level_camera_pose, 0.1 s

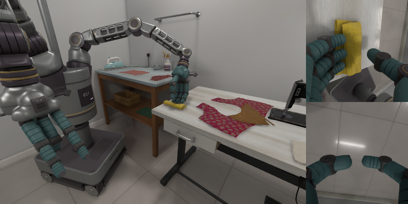R -377 333 382, 0 100 -1, 85 0 -52, 20, tips 0 -26 208, 37 164 206, 0 23 211, -37 164 206. L 151 352 891, -27 78 -57, -54 -61 -58, 47, tips 0 39 232, 37 -37 235, 0 -37 235, -37 -44 235. Camera 514, -1 39 92, 100 2 0
R406583345500600499585500448020t500500500i500500500m500500500r500500500 L538588473473578443446439442047t500500500i500500500m500500500r500500500

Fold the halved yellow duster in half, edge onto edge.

R406583345500600499585500448021i500501500 L537583472483586453440453436054t500504500i500497500m500497500r500494500
